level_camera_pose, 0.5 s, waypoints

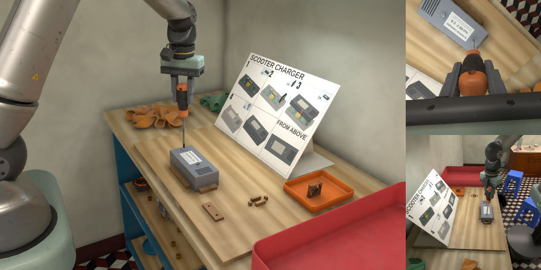R -54 357 934, 0 100 0, -95 0 31, 32. Camera 1391, 0 45 89, 100 -1 0
R487589483500600500405500531032

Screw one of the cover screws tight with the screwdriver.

R486589483500600500428500431022
